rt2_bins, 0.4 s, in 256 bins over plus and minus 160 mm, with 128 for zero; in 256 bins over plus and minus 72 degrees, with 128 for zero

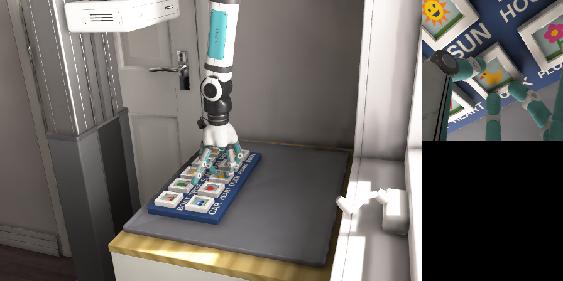R 375 -46 52, 0 0 -100, 100 0 0, 37, tips 0 -25 147, 111 -36 131, 16 22 147, -15 22 147, -113 -36 129. Camera 790 -1118 612, -35 86 -37, 93 36 -6

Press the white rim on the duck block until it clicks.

0 129 128 135 128 128 128 196 128 128 128 128 128 128 127 127 128 127 127 128 128 128 128
